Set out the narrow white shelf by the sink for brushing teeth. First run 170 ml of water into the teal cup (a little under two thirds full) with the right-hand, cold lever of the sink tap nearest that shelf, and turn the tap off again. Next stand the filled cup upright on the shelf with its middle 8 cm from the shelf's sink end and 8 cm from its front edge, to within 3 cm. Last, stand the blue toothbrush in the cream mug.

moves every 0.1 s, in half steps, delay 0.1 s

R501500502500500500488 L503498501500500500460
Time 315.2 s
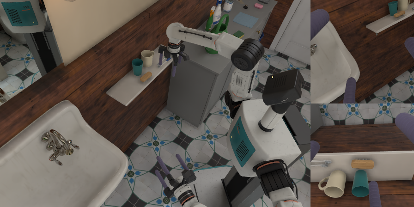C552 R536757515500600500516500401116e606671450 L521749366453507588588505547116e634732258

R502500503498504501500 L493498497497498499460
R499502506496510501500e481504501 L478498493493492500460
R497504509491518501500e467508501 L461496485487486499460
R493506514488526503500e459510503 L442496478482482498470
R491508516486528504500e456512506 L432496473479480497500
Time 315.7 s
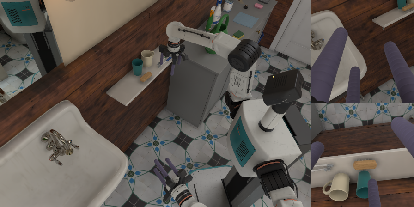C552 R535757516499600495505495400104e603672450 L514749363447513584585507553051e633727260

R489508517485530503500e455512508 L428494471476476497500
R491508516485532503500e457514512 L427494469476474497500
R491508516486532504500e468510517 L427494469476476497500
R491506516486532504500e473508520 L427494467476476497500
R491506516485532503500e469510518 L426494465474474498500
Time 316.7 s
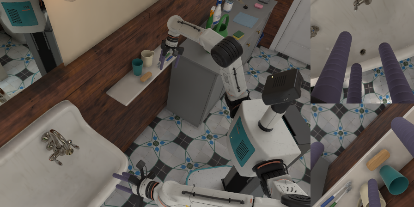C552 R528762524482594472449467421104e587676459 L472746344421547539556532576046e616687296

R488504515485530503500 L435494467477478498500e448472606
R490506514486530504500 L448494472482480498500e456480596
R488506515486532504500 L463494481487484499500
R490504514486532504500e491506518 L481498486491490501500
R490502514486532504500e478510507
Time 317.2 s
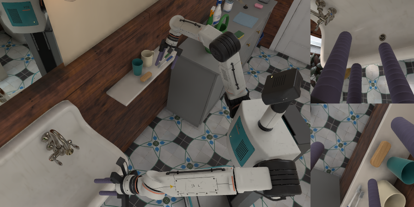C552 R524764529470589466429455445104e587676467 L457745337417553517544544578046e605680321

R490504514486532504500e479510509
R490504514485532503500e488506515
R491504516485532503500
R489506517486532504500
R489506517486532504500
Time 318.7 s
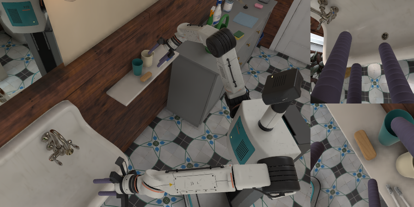C552 R513770544433571478428446543104e585678477 L457745336416553515543545578046e604680323

R492504520486532504500e493504500
R492504520486532504500
R491504518487532502500
R491504518487532502500
R491504518486532504500
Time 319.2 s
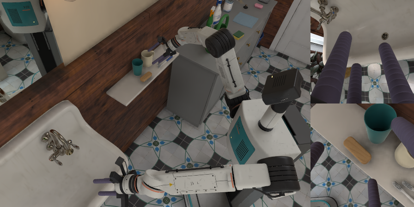C552 R509772550427567490447452570104e584678477 L457745337416553515543545578046e604680323

R491510518486532504500e485508496
R486514519486532504500e477510494
R473530518489526502500e469518504
R458554513494518502500e457528519
R457556507497510502500e458530523
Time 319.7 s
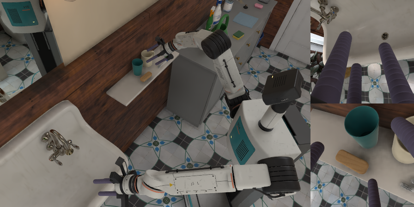C552 R503779556424565503470461587104e579681477 L457745336416553515543545578046e604680323

R468544502e467524519
R486524500e481516511
R499504498 L507496496
hold
hold
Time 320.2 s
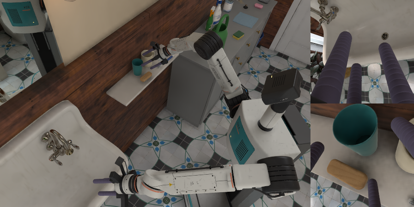C552 R497788557423564504473462588104e573686481 L457745336416553515543545578046e604680323

L502500499
hold
hold
R503496498
hold
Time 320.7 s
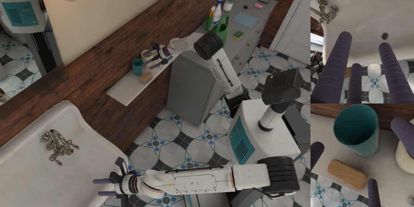C552 R497788557423564504473462588104e573686481 L457745336416553515543545578046e604680323

hold
hold
R499498498
R487508499
R476522499
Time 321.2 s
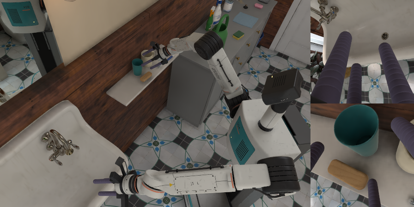C552 R496788557423564504473462588104e573686481 L457745336416553515543545578046e604680323

R468530502
R465530502e468528509
R468526499
R473522499
R487510499
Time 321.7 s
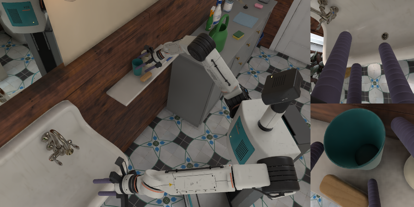C552 R486796557424564504473462588104e566691485 L457745337416553515543545578046e604680323

R499500498
hold
hold
hold
hold
hold
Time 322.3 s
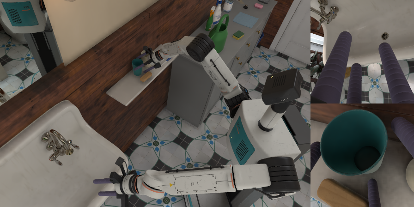C552 R485797557423564504473462588104e565693486 L457745336416553515543545578046e604680323

R503496498
hold
hold
hold
R502496499500500500470
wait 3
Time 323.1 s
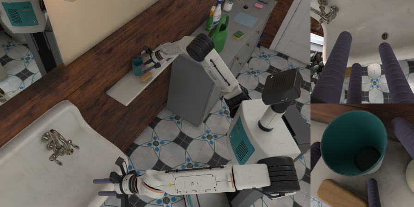C552 R485797557423564504473462588095e565693485 L457745336416553515543545578046e604680323

hold
hold
R507486496
R511468491
R512454489e511482473
R513450491e511484473
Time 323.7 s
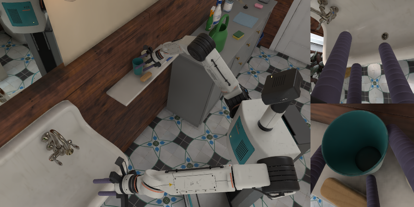C552 R486794557423564504473462588083e567691484 L457745337416553515543545578046e604680323

R510462493
R507484496
hold
hold
hold
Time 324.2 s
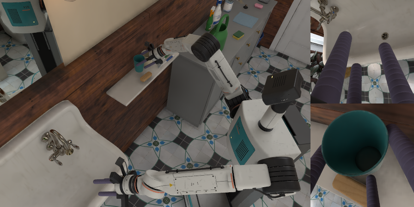C552 R488787555424564504473462588083e570688480 L457745336416553515543545578046e604680323

R499496477
R495496453500498500500
R488496428e497494449
R483498410500496500500e497494435
R482500397e500494431
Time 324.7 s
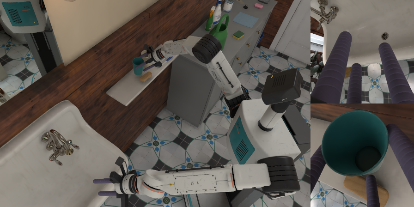C552 R486787546423564504472462588083e570686474 L457745337416553515543545578046e604680323

R482498394500496500500e506494429
R483498396500494500500e507498431
R482500397500494500500e510502431
R483500398500496500500e510504431
R482498397500496500500e512506432
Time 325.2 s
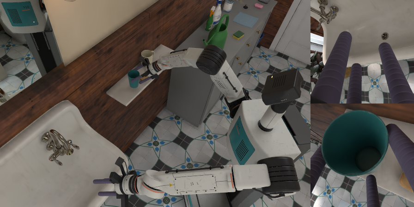C552 R480788517424564501469461587083e573685454 L457745336416553515543545578046e604680323

R481498395500494500500
R482500397e524496460
R483500398498496501500e530488480
R483500398498494501500e529484497
R482498397500494500500e526486499
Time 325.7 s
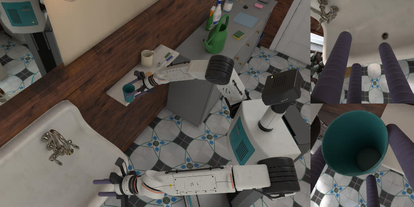C552 R475788488423564498466461586083e580684439 L457745336416553515543545578046e604680323

R480498398500496500500e519490497
R479498396500496500500e512494497
R477498397500494500500e503500491
R474498400e499510477
R471498402498496501500e494512480
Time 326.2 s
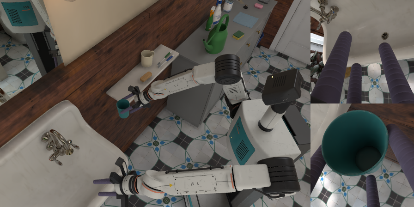C552 R469788459424565495462461584083e586681437 L457745336416553515543545578046e604680323

R468496401498496501500e486510490
R466496402500496500500e481510496
R465496403500496500500e476514497
R465496411498496501500e472518494
R477496443
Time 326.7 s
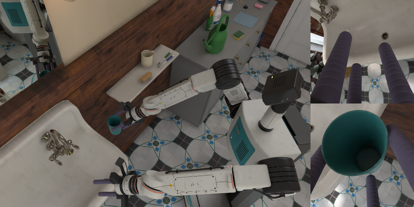C552 R459788431424565493459461583083e584684433 L457745336416553515543545578046e604680323

R494496480
L504496502
hold
hold
hold
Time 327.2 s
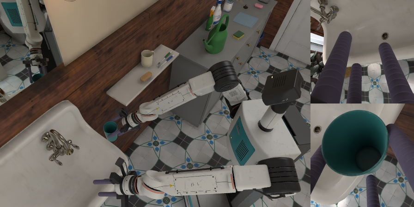C552 R456788424424564492458462582083e582685432 L457745336416553515543545578046e604680323

hold
R501498502
R502498503 L504496502
R502498506
hold
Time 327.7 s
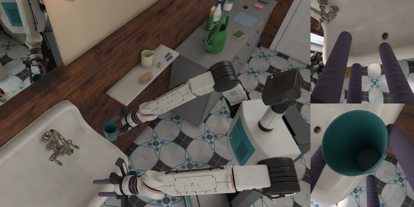C552 R456788424424564492458462582083e582685432 L457745336416553515543545578046e604680323

L504498502
hold
R503498501
R494498499501500497500
R478500496501500494500
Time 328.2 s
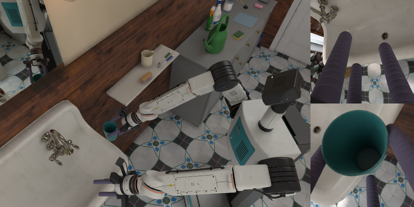C552 R456788424424565492458462582083e582685432 L457745336416553515543545578046e605680323

R458500484500498493500
R442498464501498490500
R445494443500498493500
R463490423
R480486408499498503500
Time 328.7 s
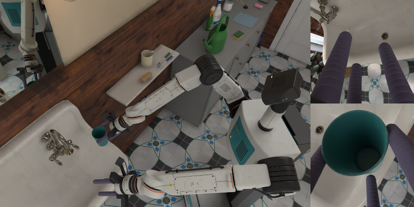C552 R442788414429570491455465582083e569689445 L457745336416553515543545578046e605680323

R487484401501496504500
R485488402501496504500
R482496404498496504500 L501498502
R484500429498496504500
R493500468 Le491504511
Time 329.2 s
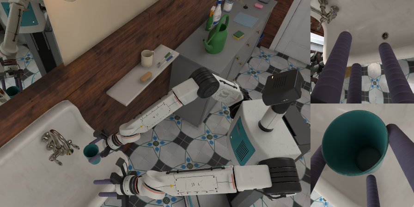C552 R437786387428568489453463580083e564698434 L457745336416553515543545578046e605680323

hold
L506494506500500500500e491500516
L506496501e490500521
R502498503 Le487500521
hold
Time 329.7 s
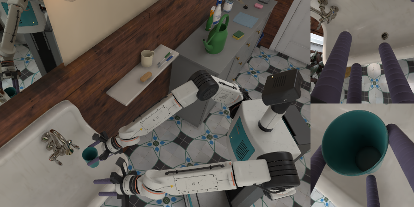C552 R437786385427568488453463580083e563700432 L457745336417553516543545578046e605679327

Le489502519
Le490502528
Le489502527
Le488502525
Le487502528
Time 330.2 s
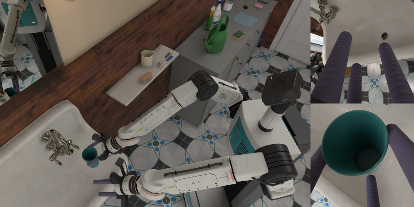C552 R437786385427568488453463580083e563700432 L457745336417553516543545578046e604678332

Le488502529
Le487504530
R501500502 L502498503e485504532
R488522486499500503500e476530492 L498502516499500503500e485506517
R475550469499498506500 L493510533501500504500e484508494
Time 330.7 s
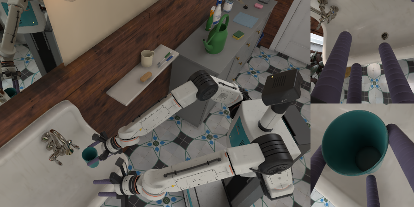C552 R436787385427567488453463580083e563700432 L457745336416553516543545578046e603678340

R473558474 L488516539500500507500e483512475
R479546490501500504500 L487514538501500509500
R486540500 L491512540501500509500
R489538502498500504500 L493512543500500507500
R489538505e478538496 L491516544500502507500
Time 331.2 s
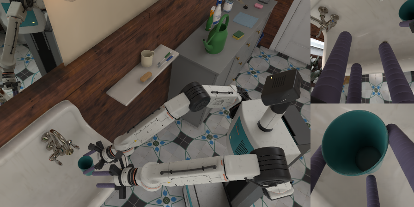C552 R429802380425566488454462580083e557712426 L453749347413547516540548578046e600680331

R484542506e473542503 L489514545501502509500
R482544505e473546499 L486512540501500509500e457562418
R483542504e478546496 L486512543501500509500e456560448
R483550507499500503500e475556495 L486516558501500509500e450556471
R477570508e466578499 L482524577500502507500
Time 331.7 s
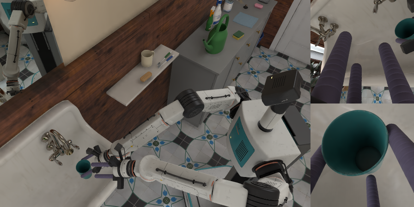C552 R424814381425565488454462580083e552721424 L449754359410541516536550579046e592693309

R471584507e462594501 L476532590499502506500
R468584507e464600507 L474540594497500499500
R474566505e472588512 L477536585497500492500
R487540506e482562509 L484530573497502488500e463512575
R496520505e487544509 L489522563494500484500e464522558
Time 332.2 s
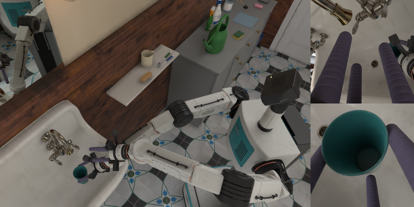C552 R416835382425565488454462580083e544743424 L441764382411543516538551577046e578701321

R498510501e489534509 L486526555496500483500e456540546
R503506501e493526507 L476536554496500483500e452552547
Re493516504 L467542555495500482500
L456546546497500488500
L446548531498502494500
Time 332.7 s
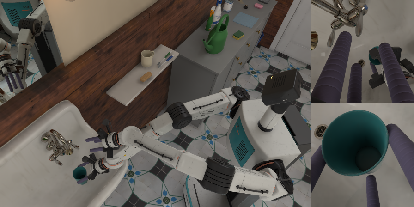C552 R415838382424564488454462580083e542748425 L434774398419557514546547575046e567710336

L452538515
L466524503
L484510501
hold
R506496501
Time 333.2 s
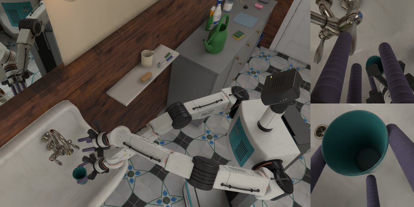C552 R415838382424564488454462580083e543747425 L423783401421559514548546575046e559725344

hold
hold
hold
R507498500
R509498499
hold
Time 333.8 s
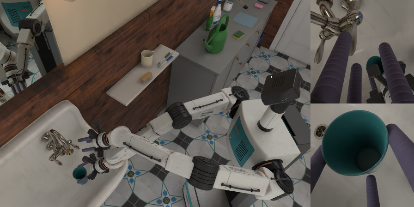C552 R415838382424564488454462580083e543747425 L423783401420559514547546575046e559725344

hold
hold
L494506502
L483514504
L479518504
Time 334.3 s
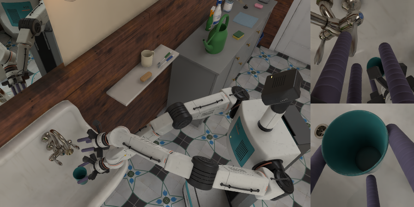C552 R415838382424564488454462580083e543747424 L422784401420559514547546575046e558726344

L478516503500498500500
L481514503
L484510508501500502500
L485500524502500506500
L488490537502500511500
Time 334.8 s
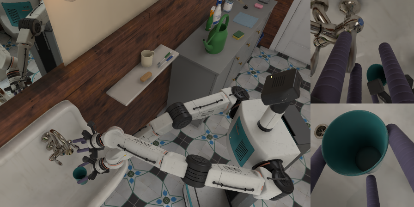C552 R415838382424564488454462580083e543747424 L415788403420559514547546575046e555737350

R506496501 L489478524501500512500
L490472499499500510500
L485466488501500509500
L482462483501500509500
L486474486
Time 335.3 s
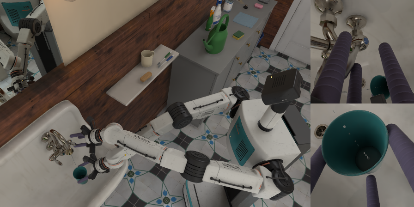C552 R416838382424564488454462580083e543747425 L411782407416552514543549576046e554741357

hold
hold
hold
L509496499
hold
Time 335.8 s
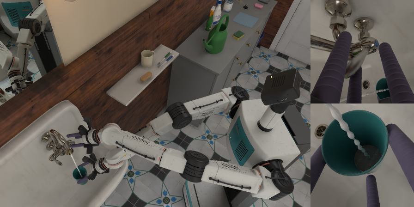C552 R415838382424564488454462580083e543747424 L409780405415551514542549576046e554742358

hold
hold
hold
L509498499
hold
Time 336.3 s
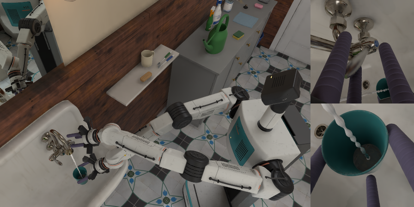C552 R415838382424564488454462580083e543747424 L409781405415551514542549576046e554742358

hold
hold
hold
hold
hold
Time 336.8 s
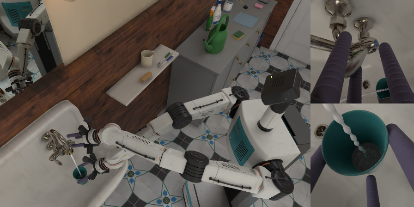C552 R415838382424564488454462580083e543747424 L409781405415551514542549576046e554742357

hold
hold
hold
hold
hold
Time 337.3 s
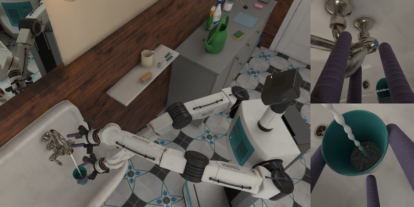C552 R415838382424564488454462580083e543747424 L409781405415551514542549576046e554742357

hold
hold
hold
hold
hold
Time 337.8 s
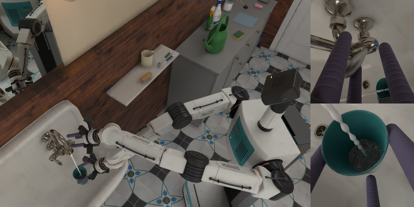C552 R415838382424564488454462580084e543747424 L409781405415551514542549576046e554742357

hold
hold
hold
hold
hold
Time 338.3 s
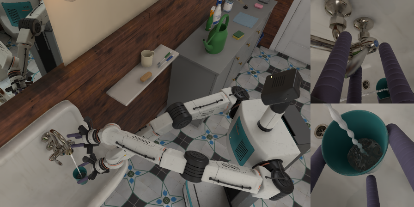C552 R415838382424564488454462580084e543747424 L409781405415551514542549576046e554742357

hold
hold
hold
hold
hold
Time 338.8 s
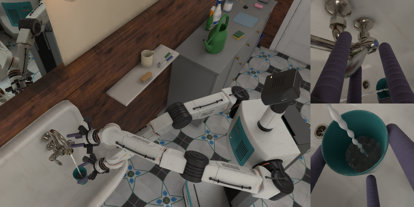C552 R415838382424564488454462580084e543747424 L409781405415551514542549576046e554742357

hold
hold
hold
hold
hold
